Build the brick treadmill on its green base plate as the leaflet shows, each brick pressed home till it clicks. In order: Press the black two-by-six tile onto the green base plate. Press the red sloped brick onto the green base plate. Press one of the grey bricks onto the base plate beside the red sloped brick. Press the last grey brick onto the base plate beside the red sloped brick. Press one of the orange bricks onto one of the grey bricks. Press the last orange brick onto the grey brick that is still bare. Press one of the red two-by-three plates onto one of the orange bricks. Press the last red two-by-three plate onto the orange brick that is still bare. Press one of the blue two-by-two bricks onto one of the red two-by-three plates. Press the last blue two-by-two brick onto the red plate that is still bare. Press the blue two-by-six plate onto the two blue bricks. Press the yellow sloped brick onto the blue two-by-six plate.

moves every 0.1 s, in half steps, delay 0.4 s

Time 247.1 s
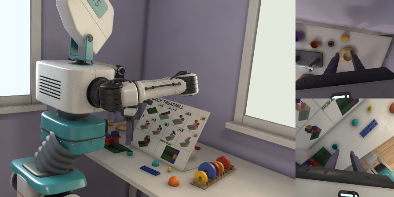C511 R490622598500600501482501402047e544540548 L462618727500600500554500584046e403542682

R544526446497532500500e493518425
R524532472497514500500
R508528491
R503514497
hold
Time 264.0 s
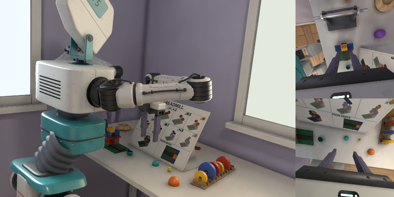C511 R510609582501600500566500425070e549539517 L464608641501600500575499566041e400526679

hold
hold
L500500500
hold
hold
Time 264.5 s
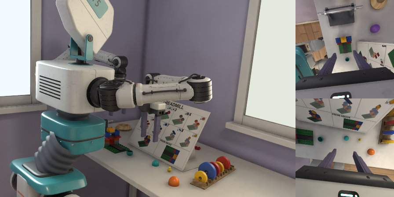C511 R510609582501600500566500425070e549539517 L469597635500600500575500566070e407521675

hold
hold
hold
hold
hold
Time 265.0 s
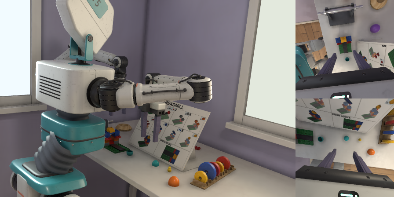C511 R510609582501600500566500425070e549539517 L469597635500600500575500566070e406521675

hold
hold
hold
hold
hold
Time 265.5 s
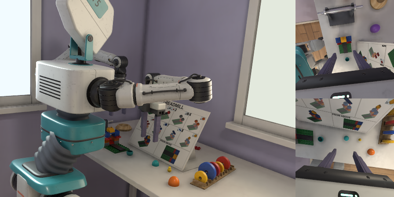C511 R510609582500600500566500425070e549539517 L469597635500600500575500566070e406521675

done
